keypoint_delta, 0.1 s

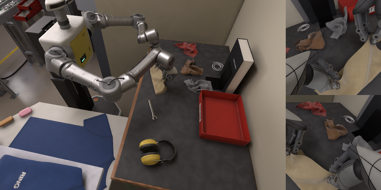R 141 803 784, -35 93 8, 88 30 37, 0, tips 18 46 134, 25 58 135, 7 57 135, -11 52 132. L 100 830 934, -30 93 -21, -95 -30 4, 0, tips 17 -45 136, 27 -55 136, 7 -55 136, -11 -52 132. Base. Camera 1820, -1 78 62, 100 1 0

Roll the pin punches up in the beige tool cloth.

R505505502498499498497500499t500504498i499495499m500498499r500500500 L504503500492496500500500500t501489496i497508497m499504498r500500500 B500500500
